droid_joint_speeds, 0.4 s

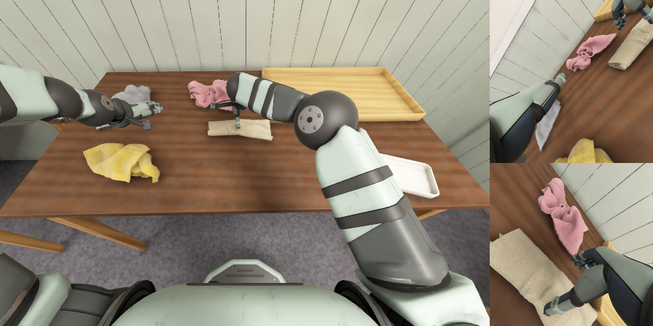R joints 115 -14 39 51 41 -18 -13, 663 28 56, -1 0 -100, 100 5 -1, 81, tips 13 -8 104, 18 87 105, 3 88 106, -10 87 102. L joints 161 18 -4 117 4 0 -18, 528 286 129, 10 0 -99, -99 1 -10, 24, tips 46 -87 62, 22 -120 82, 4 -129 85, -15 -122 81. Torso joints 601. Base. Head 0 55. Camera 127 2 523, 57 0 -82, 0 -100 0

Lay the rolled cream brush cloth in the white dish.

[0.20, 0.23, 0.12, 0.35, -0.06, 0.10, 0.01, 0.00, 0.000, 0.000, 0.000, 0.000, 0.000, 0.000, 0.000, 0.000, 0.000, 0.000, 0.000, 0.000, 0.00, -0.01, 0.00, 0.00, 0.00, 0.00, 0.01, 0.70, 0.000, 0.000, 0.000, 0.000, 0.000, 0.000, 0.000, 0.000, 0.000, 0.000, 0.000, 0.000, 0.000, 0.000, 0.000, 0.000, 0.00, 0.00]
